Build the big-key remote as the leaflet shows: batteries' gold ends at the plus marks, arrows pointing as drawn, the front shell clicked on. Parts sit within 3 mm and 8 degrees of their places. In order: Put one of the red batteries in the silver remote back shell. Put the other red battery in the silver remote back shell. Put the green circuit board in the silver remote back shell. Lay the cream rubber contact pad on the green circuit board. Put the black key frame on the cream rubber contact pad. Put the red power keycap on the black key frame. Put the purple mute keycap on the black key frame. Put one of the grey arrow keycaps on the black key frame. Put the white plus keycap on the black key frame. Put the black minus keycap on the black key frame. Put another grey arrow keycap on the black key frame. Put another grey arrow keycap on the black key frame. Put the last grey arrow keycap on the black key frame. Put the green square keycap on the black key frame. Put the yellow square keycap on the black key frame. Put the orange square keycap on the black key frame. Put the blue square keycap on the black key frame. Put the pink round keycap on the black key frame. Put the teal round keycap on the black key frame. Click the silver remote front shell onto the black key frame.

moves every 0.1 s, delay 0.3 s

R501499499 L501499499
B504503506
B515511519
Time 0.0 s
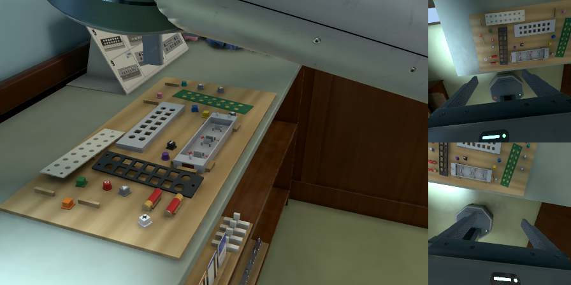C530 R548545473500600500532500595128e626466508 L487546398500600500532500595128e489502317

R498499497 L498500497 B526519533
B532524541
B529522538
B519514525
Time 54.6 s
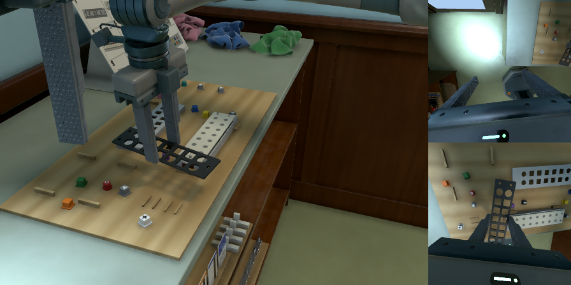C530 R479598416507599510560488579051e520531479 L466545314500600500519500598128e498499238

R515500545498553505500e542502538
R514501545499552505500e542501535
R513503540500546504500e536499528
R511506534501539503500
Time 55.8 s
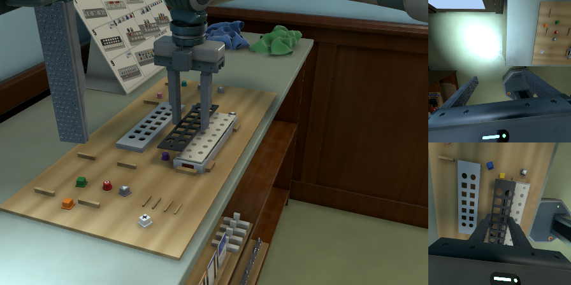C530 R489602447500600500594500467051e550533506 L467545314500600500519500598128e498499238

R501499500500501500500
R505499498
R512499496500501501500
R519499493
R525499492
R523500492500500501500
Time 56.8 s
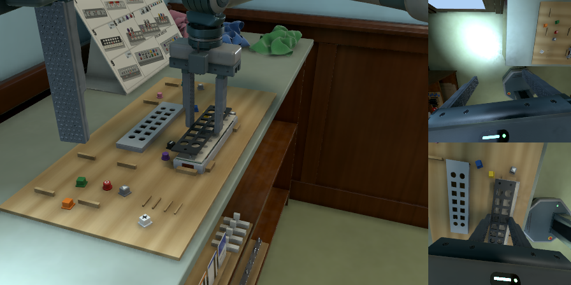C530 R497602444499600501594502466051e553534508 L467545314500600500519500598128e498499238

R501503500
R501502500
R501502500
R501502500
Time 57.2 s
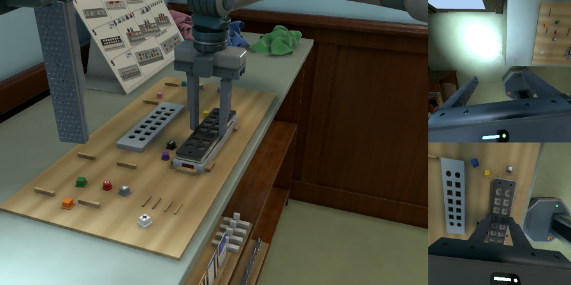C530 R498604443499600501594501466051e554535508 L466545314500600500519500598128e498499238

R501502500
R501502500
hold
hold
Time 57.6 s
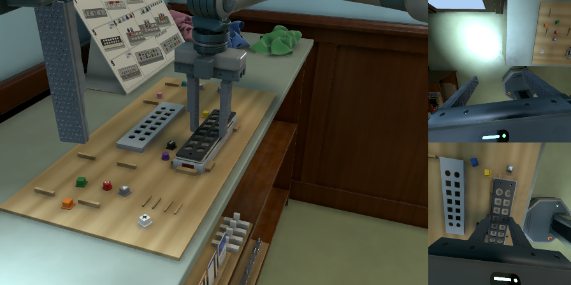C530 R498604443499600500594502466051e554535508 L467545314500600500519500598128e498499238

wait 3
R501500499
hold
hold
R501500499500500500514
R501500499500500500508
hold
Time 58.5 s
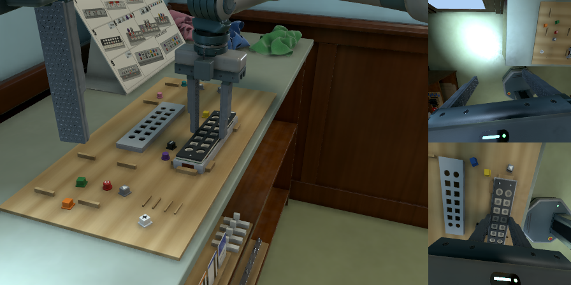C530 R498605443498600500594502466051e554535508 L467545314500600500519500598128e498499238

hold
R501496500
R501491500
R500484500
R500478500
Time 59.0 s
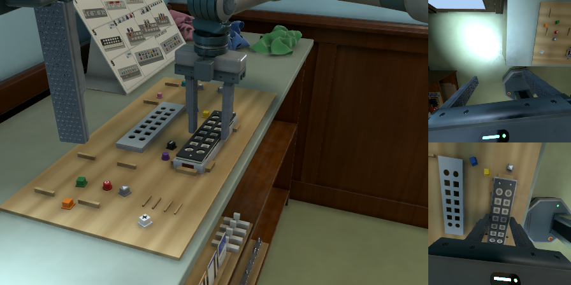C530 R498605443498600500594502466059e554536508 L467545314500600500519500598128e498499238

R498478497500502500500
R494483493500505500500
R484489484500513500468
R472494474500521499500e462496475
